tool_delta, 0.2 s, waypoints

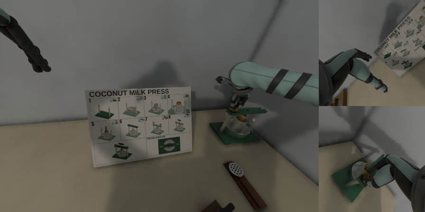R 375 274 410, -1 100 0, 93 0 37, 8, tips 13 21 104, 15 46 105, 5 38 53. L -201 63 153, 0 100 0, 20 0 -98, 81, tips 13 10 103, 18 -89 104, 3 -90 105. Base. Camera 454, 3 57 82, 100 -6 0

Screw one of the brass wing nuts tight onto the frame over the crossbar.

R501502499500500500501t500500500i500501500m500500500 L500500500500500500500 B500500500
